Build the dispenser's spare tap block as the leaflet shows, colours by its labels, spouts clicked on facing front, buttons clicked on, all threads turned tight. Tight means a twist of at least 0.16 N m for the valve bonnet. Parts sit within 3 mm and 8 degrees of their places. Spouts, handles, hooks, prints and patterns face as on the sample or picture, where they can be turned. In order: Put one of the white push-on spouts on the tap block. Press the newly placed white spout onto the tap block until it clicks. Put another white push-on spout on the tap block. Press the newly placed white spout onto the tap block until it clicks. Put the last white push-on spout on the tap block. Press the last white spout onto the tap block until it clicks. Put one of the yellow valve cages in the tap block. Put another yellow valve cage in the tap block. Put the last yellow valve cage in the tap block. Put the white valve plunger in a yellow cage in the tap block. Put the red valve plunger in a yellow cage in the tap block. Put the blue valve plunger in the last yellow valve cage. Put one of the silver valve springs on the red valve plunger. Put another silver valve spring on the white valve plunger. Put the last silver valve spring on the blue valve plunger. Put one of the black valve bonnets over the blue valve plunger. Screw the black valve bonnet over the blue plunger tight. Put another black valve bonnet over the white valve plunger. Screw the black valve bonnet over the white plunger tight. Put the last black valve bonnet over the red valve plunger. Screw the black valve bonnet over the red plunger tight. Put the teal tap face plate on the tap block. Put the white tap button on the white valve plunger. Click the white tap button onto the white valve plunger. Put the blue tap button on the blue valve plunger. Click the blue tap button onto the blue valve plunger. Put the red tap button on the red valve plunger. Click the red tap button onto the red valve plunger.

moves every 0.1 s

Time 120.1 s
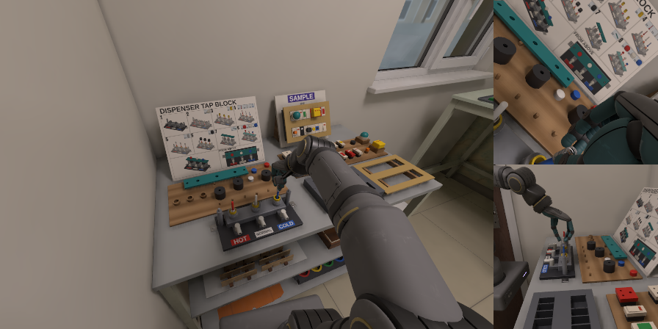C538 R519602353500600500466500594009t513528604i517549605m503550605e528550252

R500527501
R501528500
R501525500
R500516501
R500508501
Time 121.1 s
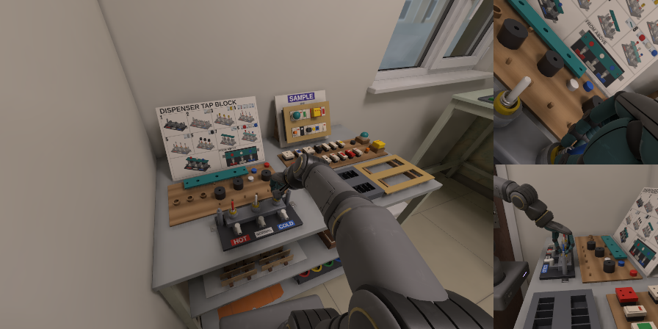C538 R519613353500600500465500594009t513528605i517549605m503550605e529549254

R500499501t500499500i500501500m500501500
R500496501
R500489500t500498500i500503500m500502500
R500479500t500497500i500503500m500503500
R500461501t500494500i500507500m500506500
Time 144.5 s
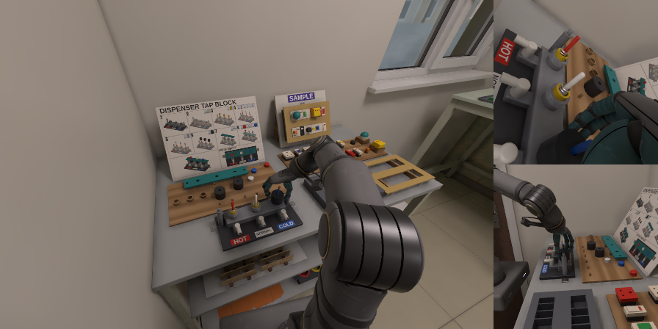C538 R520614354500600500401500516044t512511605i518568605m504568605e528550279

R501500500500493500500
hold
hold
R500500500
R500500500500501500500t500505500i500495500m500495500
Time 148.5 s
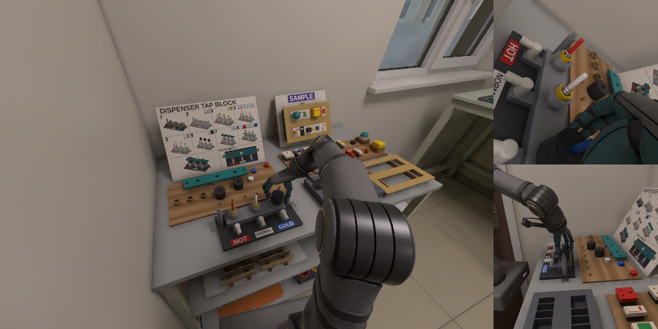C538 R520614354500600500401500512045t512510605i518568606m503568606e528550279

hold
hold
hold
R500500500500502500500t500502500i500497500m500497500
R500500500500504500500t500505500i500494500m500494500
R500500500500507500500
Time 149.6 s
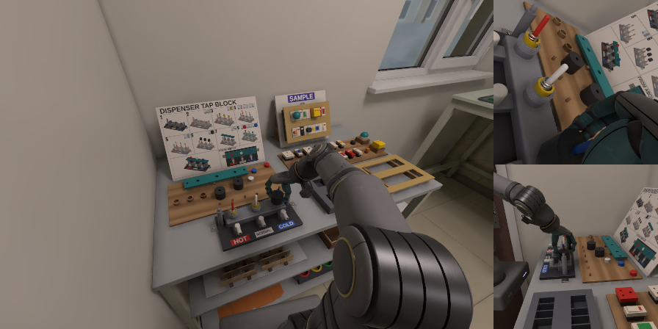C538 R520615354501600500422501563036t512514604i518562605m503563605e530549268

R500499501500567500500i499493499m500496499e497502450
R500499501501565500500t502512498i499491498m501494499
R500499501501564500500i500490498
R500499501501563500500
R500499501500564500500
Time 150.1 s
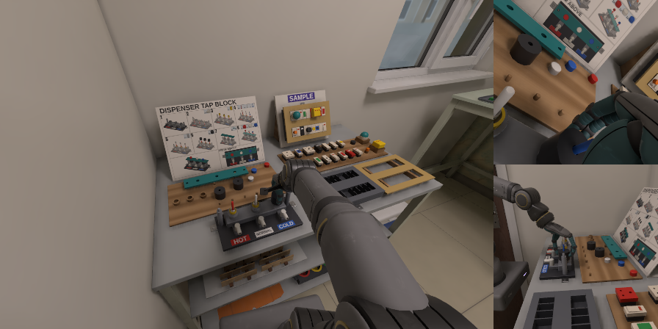C538 R519615354500600499504501600035t512515604i519563605m504564606e525550252

R500499501500566500500i499490498
R501499501501554499500
R501499501501534499500
hold
hold
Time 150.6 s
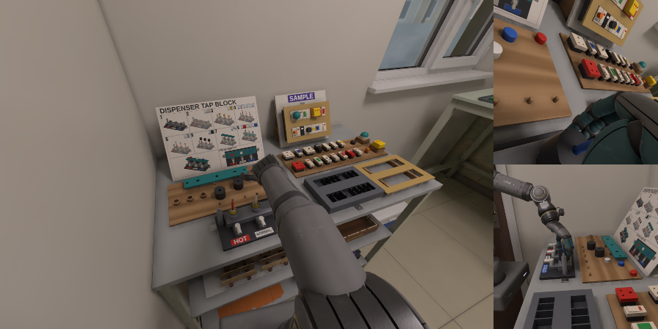C538 R519615354500600500557500582035t512515604i518562605m504563606e517550255

R501499500500501500500t502507499i499493499m500495499
hold
Rt502508499
R500499500t501507499i499494499m500496499
R500499500499502500500t500502500i500498500m500499500
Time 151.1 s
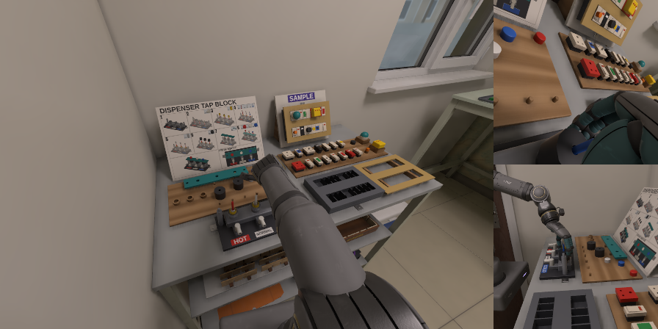C538 R520615354500600501558500582036t513514604i518563606m503563606e517550255

R500499500499499500500t500499500i500501500m500501500
R500499500499482500500t500499500i500501500m500501500
R500500500500462500500t500498500i500502500m500502500
R500500499500446500500t500497500i500502500m500502500
R501500500501440500500i500502500m500503500
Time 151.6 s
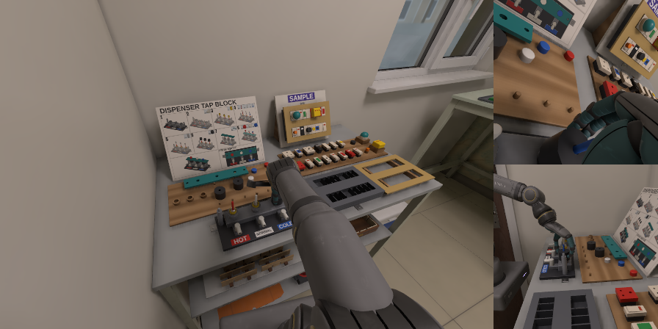C538 R519615354500600499520501598042t513511604i518566606m503567606e520550252

R501499500501439500500i500502500
R502500501501439500500
R502500501500438500500
R501500501500438500500m500500499
R501499501501438500500
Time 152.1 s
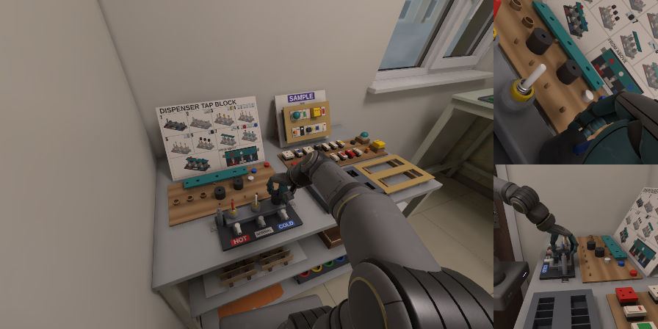C538 R519615354500600499437501578045t513510604i518568606m503568605e530549259

R501499501501438500500t500501500
R501500501501438500500
R501500501500442500500
R501500500500460501500
R501500500500479501500
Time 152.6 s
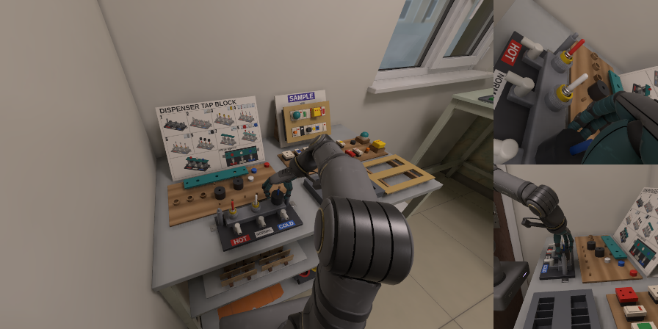C538 R520614354500600500401500512044t513511604i518568606m503568605e528550279

hold
hold
hold
R500500500499502500500t500503500i499497499m500497500
R500500500499504500500t500505500i499495499m500495500
R500500500500508500500i500495500m500495500
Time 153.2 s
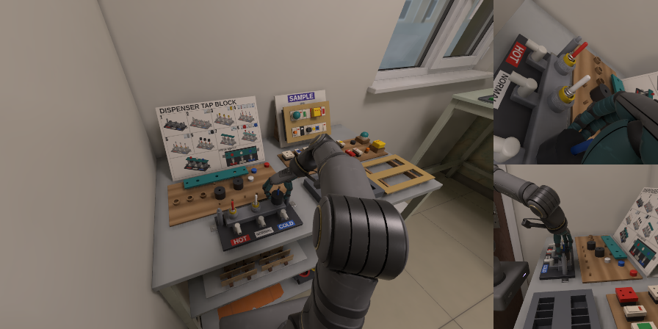C538 R520614354500600500401500512039t512513605i517564605m503565605e527551280

R500500500500513500500t500499500i500495500m500495500
R500500501500530500500i500501500m500495500
R500500501500548500500t501505500i500498500m500499500
R501500501500562500500t501512498i500496499m500499499
R500500500500567500500t502516498i500491499m500497499
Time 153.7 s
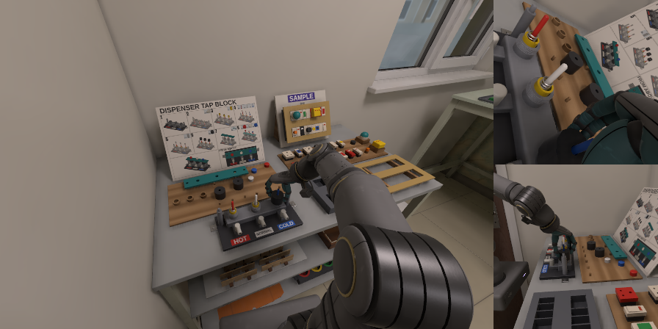C538 R520615354500600499422500563036t512515604i518563605m503564605e530549268

R500499500500567500500t502514498m500495499
R500499501501565500500i499490499m500493499e489503461
R500499501501563500500i499489498m500493498
R500499501501563500500
R500500501500564500500
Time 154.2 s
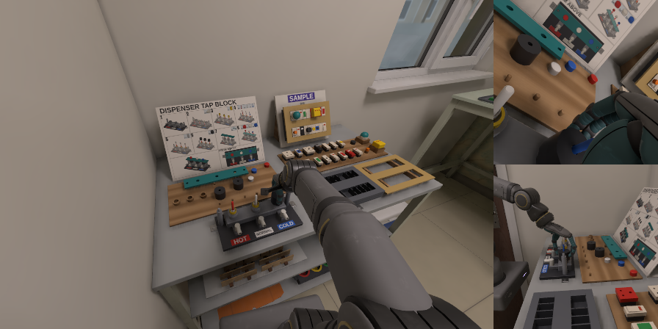C538 R519615354499600500504500600035t512515605i518563606m503564605e526550252

R500500501500566499500
R500499501500554499500
R500499501501534499500
hold
R500499500500504500500
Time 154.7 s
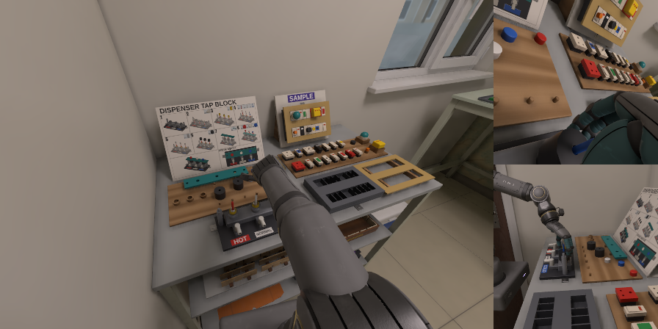C538 R519615354500600501557499582035t512515605i518563605m503564605e517550255

hold
hold
R500499500499502500500t501509499i499493499m501495499
R500499500499501500500t500503500i500498500m500499500
R500499500499484500500t500499500i500501500m500501500
R500500499499463500500t501499500i500501500m500501500
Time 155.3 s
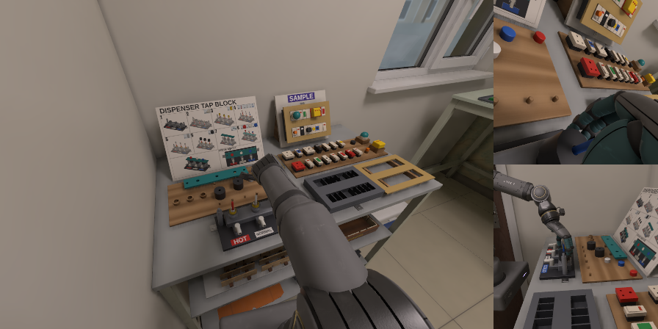C538 R519615354500600500556500583038t511514605i518564606m503565606e518550255

R500500499500447500500t501498500i500502500m500502500
R501500500500441500500t500497500i500502500m500502500
R501499500501439500500t500497500i500502500m500503500
R502500501501438500500i500502500
R502500501501438500500m500500499
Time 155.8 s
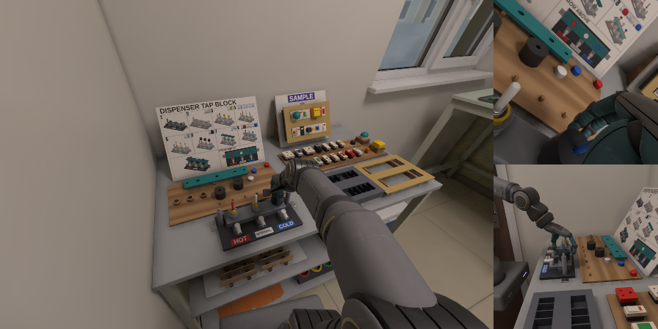C538 R519615354500600499479501598044t512511605i518568606m503568606e528549253

R502500501501438500500m500499500
R501499501501438500500i499500500
R501499501501438500500m501500500
R501500501501438500500
R501500501500441500500
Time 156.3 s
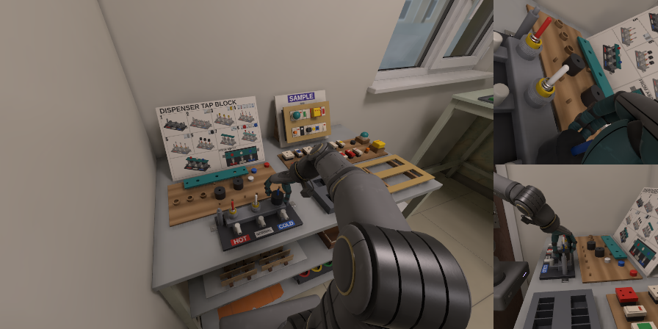C538 R519614354500600500411500545044t512511605i517568606m504568605e529549271

R501500500500458500500
R501500500
R501500500500493501500
hold
hold
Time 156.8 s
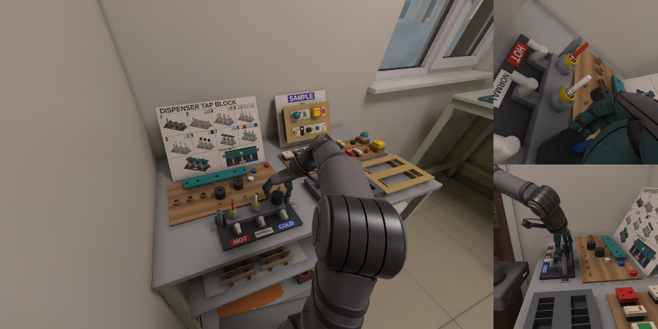C538 R520614354500600500400500509044t512511605i517568606m504568605e527551281

R500500500
R500500500500501500500t501505500i500495500m500495500
R500500500500503500500
R500500500500506500500t500505500i500495500m500495500
R500500500500509500500t500501500i500498500m499500500
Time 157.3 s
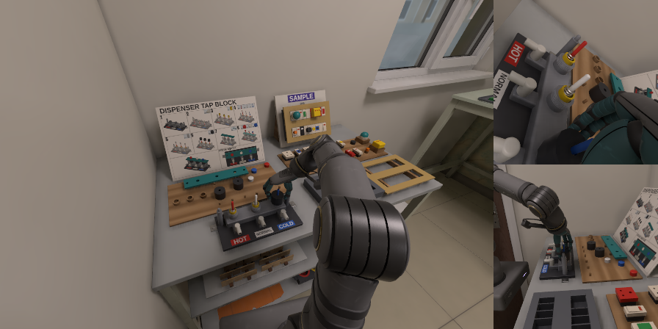C538 R520615354499600500401499513038t512513605i517564606m504564605e527551280

R500500500500520499500t501506499i500496499m500499499
R500500501499539499500t502511498i500493498m500497499
R500500501499556500500t502514497i500491498m500496499
R500499500500566500500
R499499500501567500500t502514497i499490498m500495499
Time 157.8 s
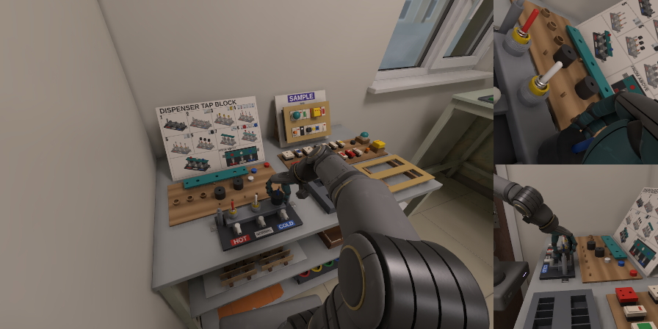C538 R520615354500600499429501570035t512515604i518563605m503563605e530549266

R499499501501565500500
R499499501501564500500t503513498
R500499501501563500500
R500499501501563500500e466502490
R500499501500565500500
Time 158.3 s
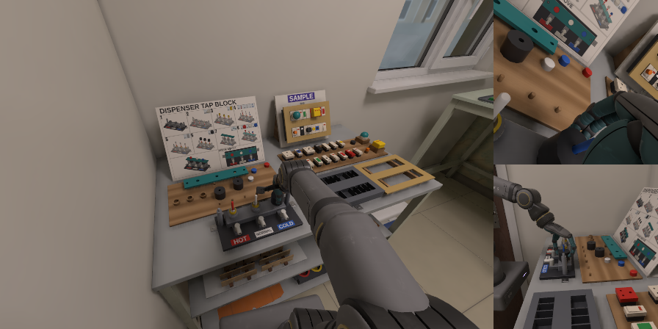C538 R519615354500600500513500599035t511515604i517564605m503564605e525550252

R500499501500562500500
R500499501501545499500
R500499501501524499500
hold
hold
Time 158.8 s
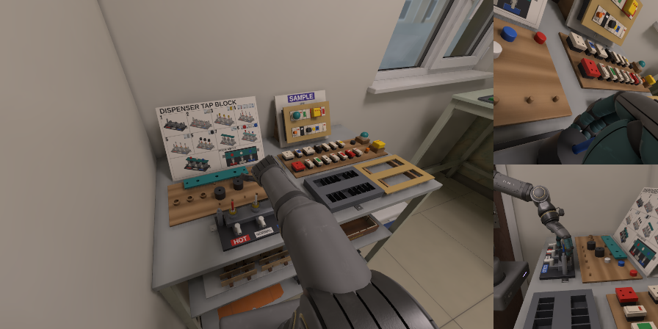C538 R519615354500600501558499582035t511516604i517564605m503564605e518550256

hold
R500499501499502500500t503509499i500493499m500496499
R500499501499501500500t501503500i500498500m500499500
R500499500499484500500t500499500i500501500m500501500
R500499500499463500500t500499500i500501500m500502500
R500499499500447500500t500498500i500502500m500502500
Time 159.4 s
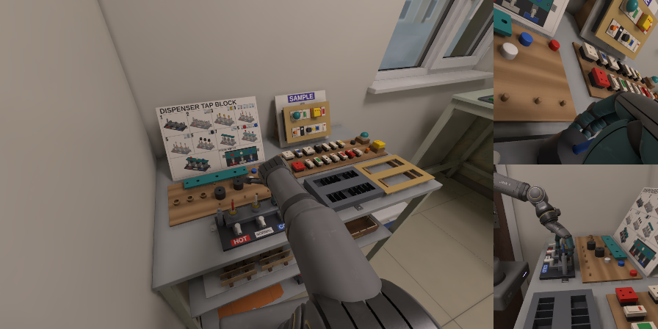C538 R519615354500600499538501592039t511514604i517566605m503566605e519550254

R501500500500441500500t500497500i500502500m500502500
R502500500500439500500
R502500501500438500500
R502500501501438500500
R501500501501438500500t501499500
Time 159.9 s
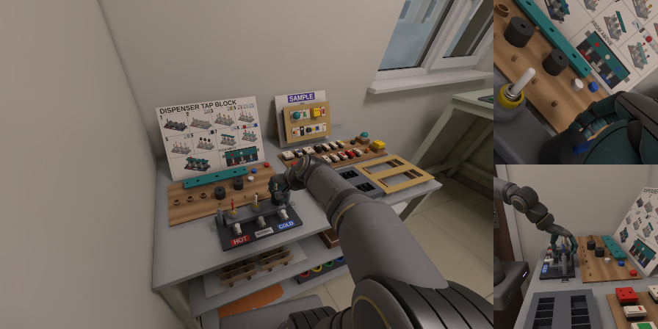C538 R519615354500600499454501589043t511511604i517568605m503567605e530549255

R501500501501438500500m501500500
R501499501501438500500t501500500
R501499501501438500500t501500500
R501500501501442501500
R501500500500458501500
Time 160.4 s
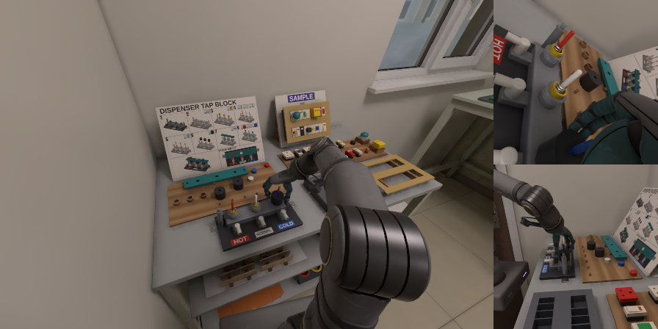C538 R520615354500600500402500522044t512511604i517568605m504567605e528550275

R501501500
hold
hold
hold
R500500500500502500500t500503500i500497500m500497500
R500499500500504500500t500505500i500495500m500495500
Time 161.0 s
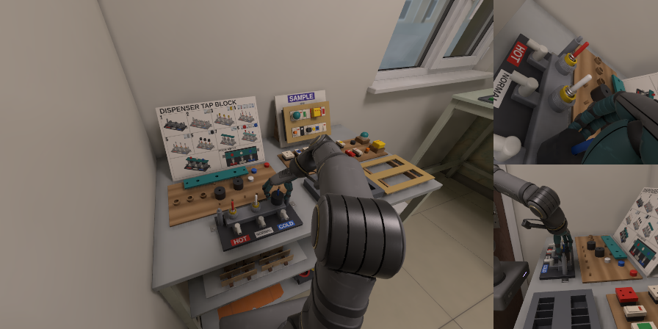C538 R520615354500600500401500511041t512512604i517566605m504566605e527551281

R500499500500507500500t500505500i500495500m500495500
R500500501500513500500t500499500i500495500m500495500
R500500501500529499500t501504500i500498500m500499500
R500500501500548499500t502515498i500492499m500496499
R500500500500562500500t503525494i500487497m500494498
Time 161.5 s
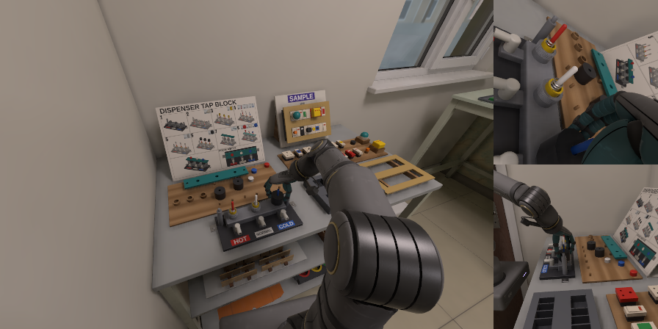C538 R520615354501600500412501547036t512514605i518563605m504563605e529549273

R500500500500567500500t503527493i499484496m500492497
R500499501500567501500t503527492i499482495m500489497
R500499501500565500500t503526493
R500499501501563500500
R500499501501561500500
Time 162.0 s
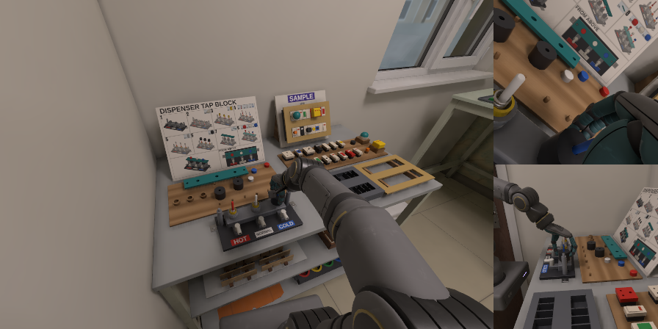C538 R519615354500600499486501599034t512516604i518562605m503563605e530549254

R500499501501562500500
R500500501500564500500
R501499501500556499500e477500515
R501499501500536499500
R501499501500517499500
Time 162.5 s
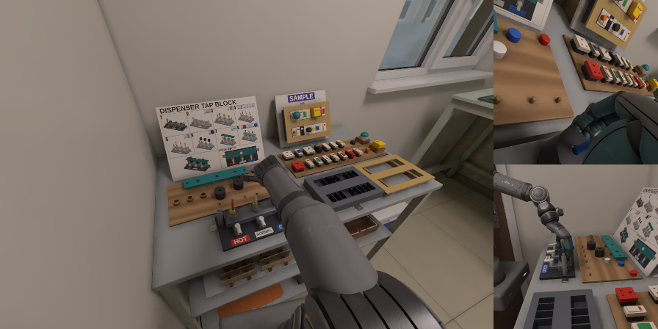C538 R520615354500600500556500583034t511516604i518562605m503563605e519549255

hold
Rt505523494i499484496m500490497
R501499500500500500500t505518496i499487497m500492498
hold
Rt503520496i499486497m501491498
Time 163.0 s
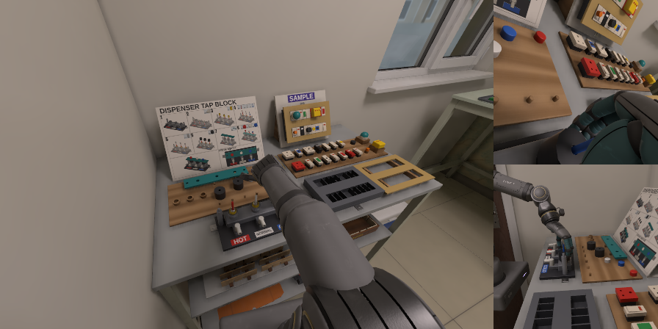C538 R520615354500600500558500582035t513515605i518562605m503563605e519549256

Rt502516497i499489498m501493498
R500499500500502500500t500506499i500496499m500498499
R500499500500501500500t500499500i500501500m500501500
R500500500499484500500t500499500i500501500m500501500
R500500500499463500500t500498500i500501500m500502500
R500500499500447500500t500498500i500502500m500502500
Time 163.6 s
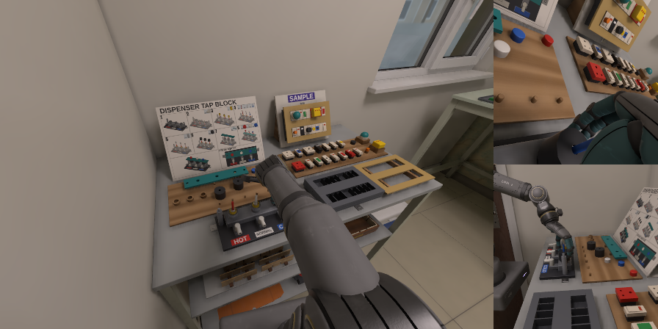C538 R520615354500600499546501589039t513513605i518565606m503565606e520550254

R500499500501440500500t500496500i500504500m500504500
R501499500501439500500t500497500
R501499501501438500500t500499500i500501500
R502500501500438500500m500500499
R501500501500438500500
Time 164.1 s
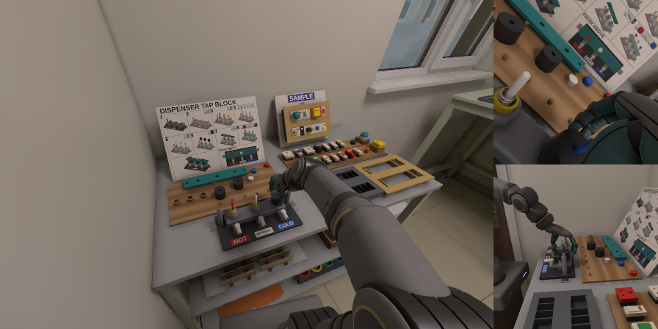C538 R519615354500600499462501592046t513510605i518568606m503569605e531549255

R502500501501438500500t500501500m500499500
R501500501501438500500
R501500501501438501500
R501500501501442501500
R501500501500458501500
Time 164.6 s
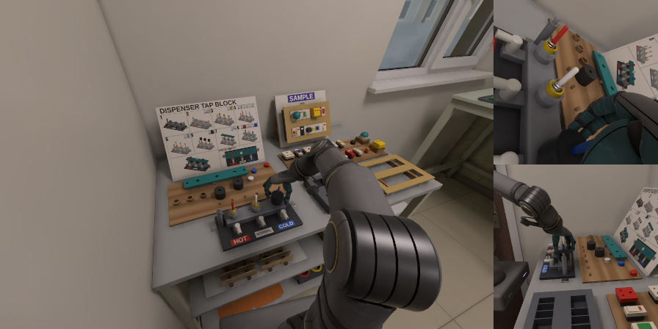C538 R520615354500600500404500529044t513511605i518568606m503568605e528550276

R501500500
R500500500500492500500
hold
hold
hold
R501500500500502500500t500505500i500495500m500495500
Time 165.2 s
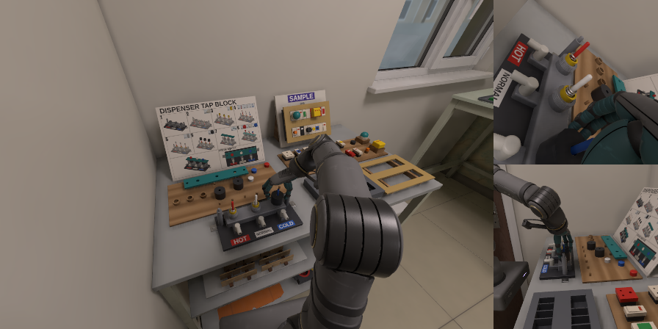C538 R520615354500600500400500509044t513511605i518568606m503568605e527551281

R501499500500505500500
R500499500500508500500t500501500i500495500m500495500
R500500500500512500500t500499500i500494500m500495500
R500500500500523500500t501509499i500494499m500497499
R500500501500534500500t502520496i499490498m500495498
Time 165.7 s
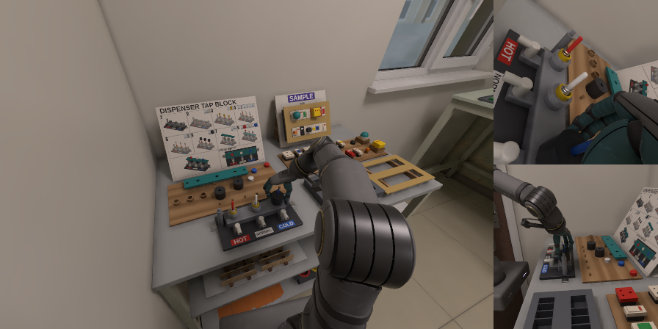C538 R520615354500600500403500522037t513513605i518562606m503562606e528550277

R501500501500538500500t502528492i499485496m500492497
R500499501500536500500t502526493
R500499501500532500500t502527492i499483495m501489497
R500499501500531500500
R500499501500530500500
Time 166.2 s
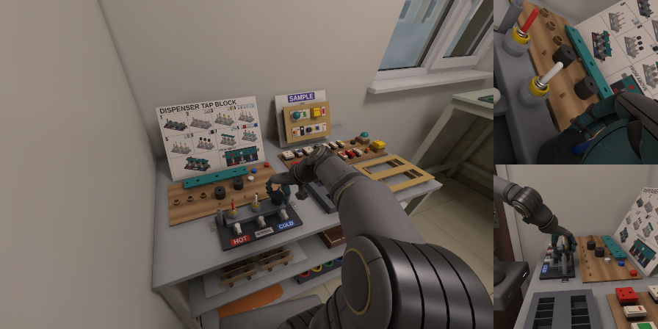C538 R519615354500600500426500567034t513515604i518562605m503562605e531549264

R500499501500530500500
R501499501500530500500
R501500501500530500500
R501500501500531500500
R501499501500530500500t507527493
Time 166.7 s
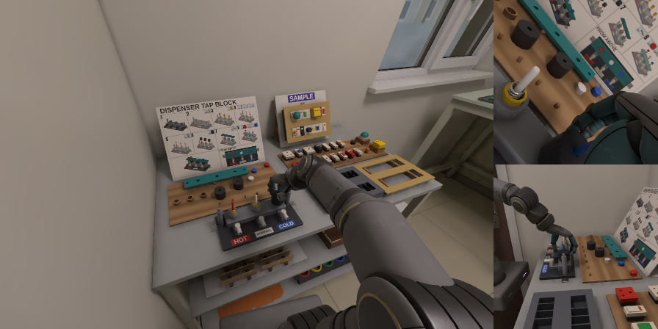C538 R519615354500600500460500592034t509515604i518561605m504563605e532549255

R502499501500525500500
R502499501500518500500t510527493
R501500500500497500500
hold
Rt512527492
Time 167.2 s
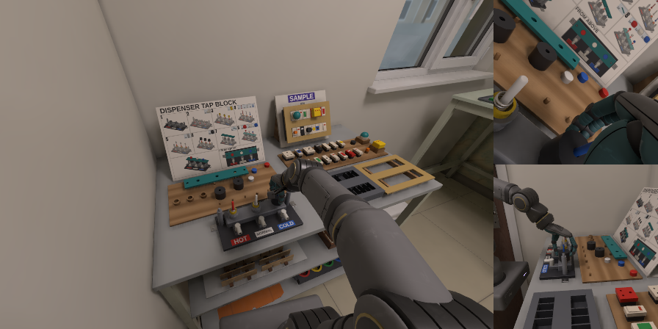C538 R519615354500600501474500597034t509515604i518561605m504563606e530549253

hold
hold
R501500501500499500500t508521495i499488497m499491497
R500499501500497500500t503507499i499496499m500497499
Rt500499500i500501500m500501500
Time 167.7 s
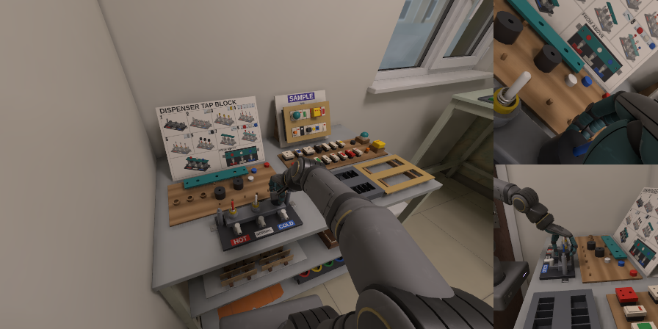C538 R519615354500600500470500595036t510514604i518562605m504564605e531549254

R501496500t500499500i500501500
R501490500t500499500i500502500m500502500
R499482501t500498500i500502500m500502500
R493472507t500494500i500505500m500505500
R485466513500499500500t501491500i500510500m500509500
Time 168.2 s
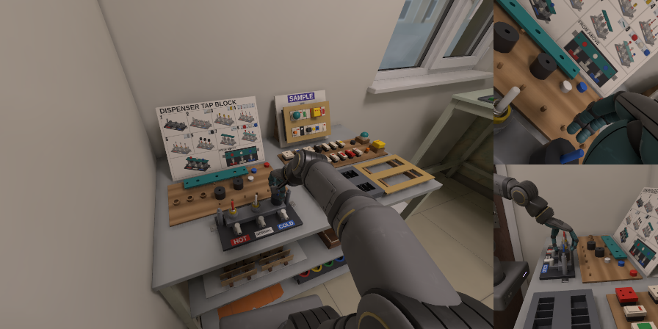C538 R518609355500600501470500595045t510509605i519567605m504568606e531549253

R479475518500492500500t502494500i499508500m500506500
R476490520500485500500t502497500
R475504521500479500500
R475510521500477500500t501500500
R475511520500477501500
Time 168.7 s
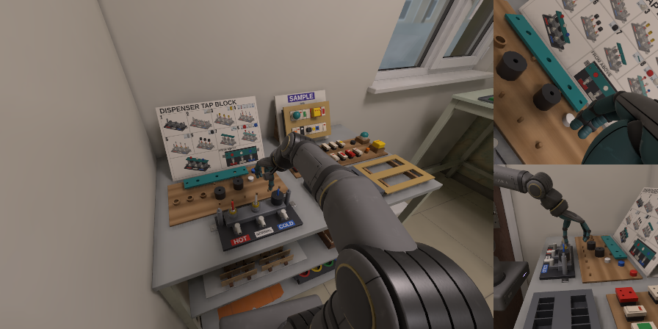C538 R508606363501600500448500586055t512505605i518573605m504573606e529548263

R475511520500477501500
R476511520500477501500
R476511520500477500500
R476511520500477500500
R475511520500477500500
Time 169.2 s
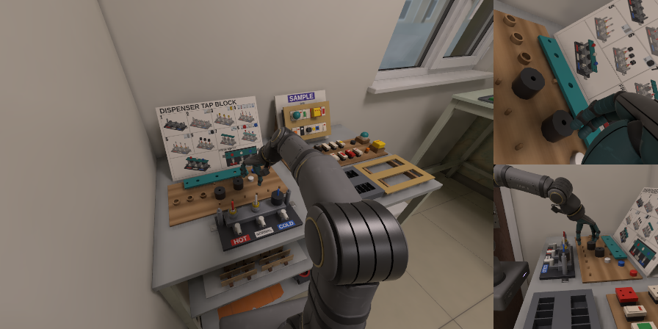C538 R498610371500600500423500564055t512505605i518573605m504573606e525550278

R475511520500477501500
R476511520500477501500
R477511519500479501500
R479511518500482500500
R484513514500488500500
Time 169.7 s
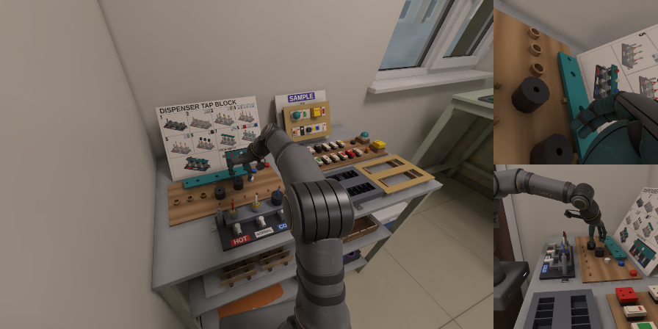C538 R488615379500600500407500537055t512505605i518573605m504573606e521556294

R489515509
R495512505
hold
hold
R500500500
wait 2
R501505500t500505500i500495500m500495500
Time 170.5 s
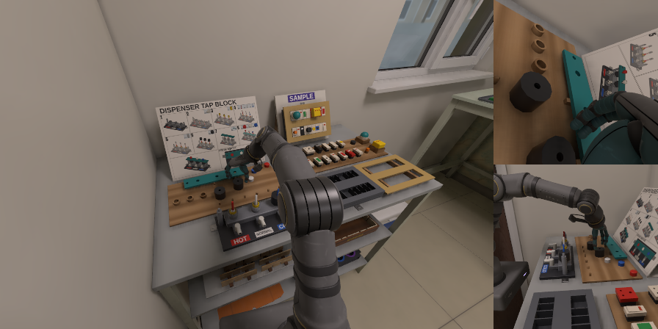C538 R485619381500600500406500534055t512505605i518573605m504573606e520559298

R501511500
R501516500t500505500i500495500m500495500
R501516500t500504500i500495500m500495500
R501511500t500504500i500495500m500495500
R501506500t500504500i500495500m500494500
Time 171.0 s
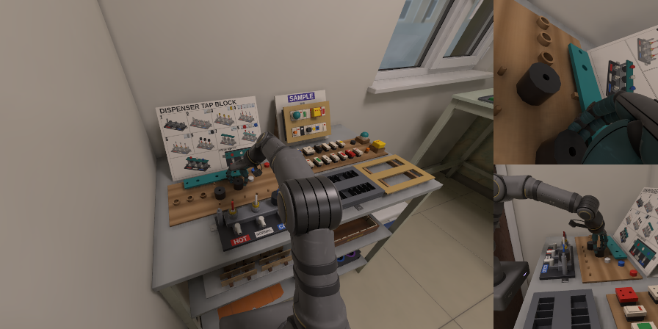C538 R486624381500600500406500534041t513512605i518565605m504565606e520559299

Rt500504500i500495500m500494500
Rt500499500i500498500m500499500
Rt500504499m500499499
Rt501510499i500497500m500498499
Rt501513498i500494499m500497499
Rm500496499
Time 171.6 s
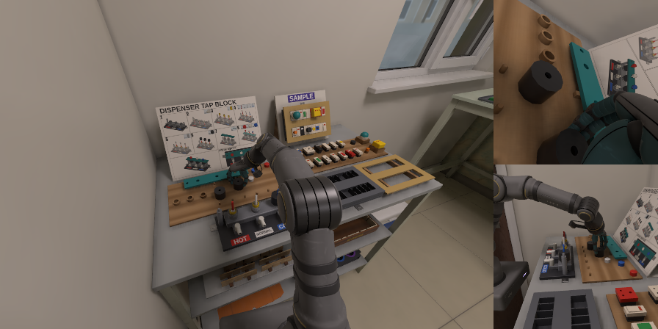C538 R486625380500600500406500534036t513514604i518563605m504563605e520559299

R501496499t500512499i500492499m500494499
R502490497
R505481490501497500500
R511472478501491500500t501512498m500495499
R516466467501485500500
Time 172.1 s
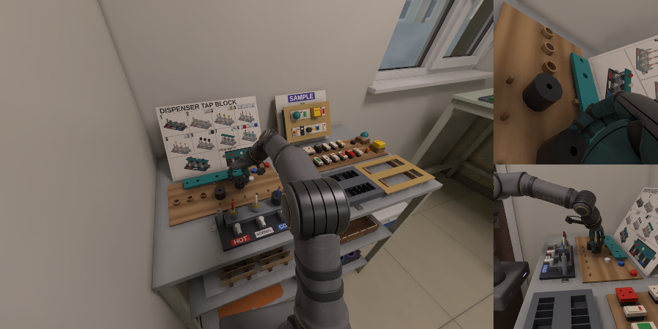C538 R488618376500600501404500530036t513514605i518562606m503562606e521557296

R519463460500480500500
R519462458499478500500
R520462458499477500500
R520462458499477500500
R520462458499477500500
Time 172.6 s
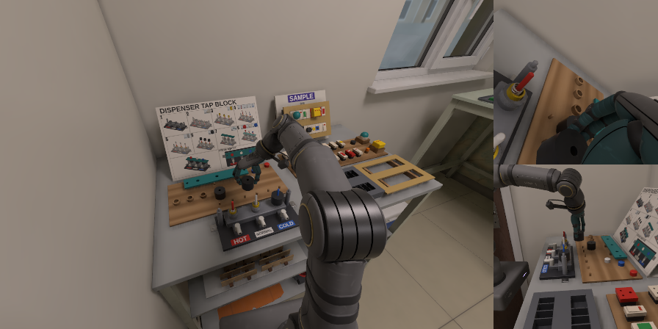C538 R496603359500600501400500499036t513514605i518562606m503562606e525552285

R519469461499481500500
R517480465499486500500
R513496474
R507510484
R503521493
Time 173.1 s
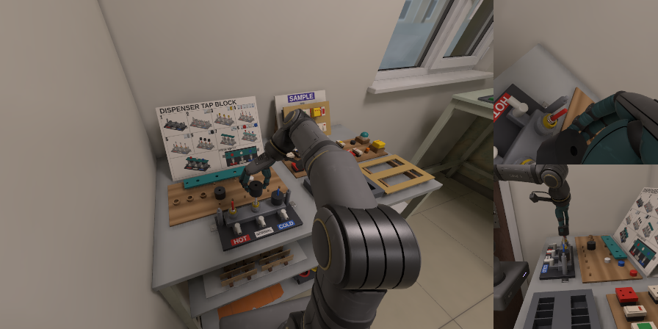C538 R501598347499600500401500484036t513514605i518562606m503562606e527550277

R501527499
R501523500
R501515501
hold
hold
